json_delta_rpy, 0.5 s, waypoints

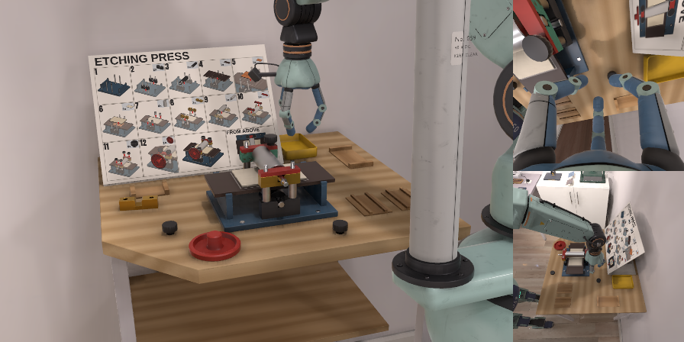R 547 133 123, 0 0 -100, 66 -75 0, 37, tips 0 -27 146, 23 13 147, -23 13 147. Base. Camera -558 561 482, 89 -27 -36, -30 -95 -2

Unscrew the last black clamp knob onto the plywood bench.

{"arm": {"position": {"x": -35.0, "y": 56.2, "z": 32.6}, "rotation": {"roll": -0.2, "pitch": -0.2, "yaw": -60.4}, "thumb": {"thumb_x": 0.0, "thumb_y": -0.1, "thumb_z": 0.0}, "index": {"index_x": 0.2, "index_y": 0.2, "index_z": 0.1}, "middle": {"middle_x": 0.1, "middle_y": -0.1, "middle_z": 0.1}}, "base": {"forward": 0.2, "left": 0.1, "turn_left": 0.0}}
